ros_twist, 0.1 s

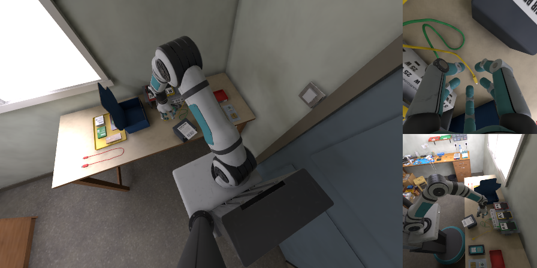R 597 110 919, 0 -8 -100, 6 100 -8, 44, tips 0 -30 147, 28 -10 146, 18 24 147, -18 24 146, -28 -9 147. Base. Camera 0 159 1692, 41 -21 -89, -44 -90 0

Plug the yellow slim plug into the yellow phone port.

twist: {linear: {x: -0.001, y: 0.046, z: -0.061}, angular: {x: -0.08, y: 0.04, z: -0.35}}
gripper: {position: 0.033}
thumb: {thumb_x: 0.000, thumb_y: 0.030, thumb_z: 0.000}
index: {index_x: -0.030, index_y: 0.010, index_z: 0.000}
middle: {middle_x: -0.020, middle_y: -0.030, middle_z: 0.000}
ring: {ring_x: 0.020, ring_y: -0.030, ring_z: 0.000}
little: {little_x: 0.030, little_y: 0.010, little_z: 0.000}
cmd_vel: {linear: {x: 0.000, y: 0.000}, angular: {z: 0.00}}
